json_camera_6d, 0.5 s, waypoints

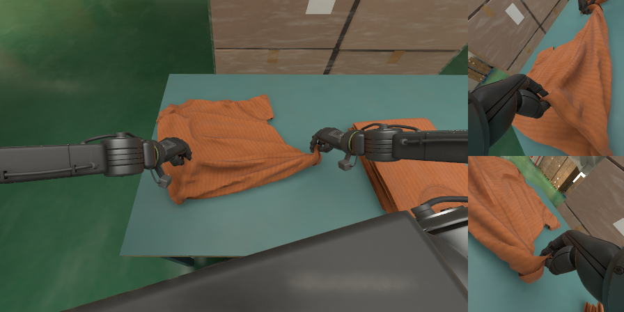R 257 -17 635, -7 45 89, -51 -79 35, 0, tips 7 44 100, 19 44 105, 2 50 107, -10 40 103, -23 42 92. L -142 20 568, 4 49 87, -50 76 -41, 0, tips 13 -44 100, 18 -52 106, 2 -44 104, -11 -42 103, -23 -43 92. Base. Head -15 58. Camera 595, 0 -53 -85
{"right": {"position": [0.257, -0.017, 0.635], "rotation": [-0.859, 0.424, -0.286, -0.506, -0.786, 0.355], "gripper": 0.000, "thumb": [0.007, 0.044, 0.100], "index": [0.019, 0.044, 0.105], "middle": [0.002, 0.050, 0.107], "ring": [-0.010, 0.040, 0.103], "little": [-0.023, 0.042, 0.092]}, "left": {"position": [-0.142, 0.020, 0.568], "rotation": [0.865, 0.420, -0.274, -0.501, 0.762, -0.412], "gripper": 0.000, "thumb": [0.013, -0.044, 0.100], "index": [0.018, -0.052, 0.106], "middle": [0.002, -0.044, 0.104], "ring": [-0.011, -0.042, 0.103], "little": [-0.023, -0.043, 0.092]}, "base": [0.000, 0.000, 0.000], "head": [-0.261, 1.011]}

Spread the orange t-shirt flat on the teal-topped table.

{"right": {"position": [0.244, -0.092, 0.571], "rotation": [-0.823, 0.446, -0.351, -0.542, -0.802, 0.252], "gripper": 0.000, "thumb": [0.017, 0.068, 0.084], "index": [0.016, 0.026, 0.095], "middle": [0.004, 0.036, 0.099], "ring": [-0.010, 0.040, 0.103], "little": [-0.023, 0.042, 0.092]}, "left": {"position": [-0.151, -0.018, 0.514], "rotation": [0.954, 0.216, -0.206, -0.276, 0.902, -0.332], "gripper": 0.000, "thumb": [0.017, -0.066, 0.085], "index": [0.016, -0.028, 0.096], "middle": [0.004, -0.037, 0.100], "ring": [-0.011, -0.042, 0.103], "little": [-0.023, -0.043, 0.092]}, "base": [0.000, 0.000, 0.000], "head": [-0.260, 1.010]}
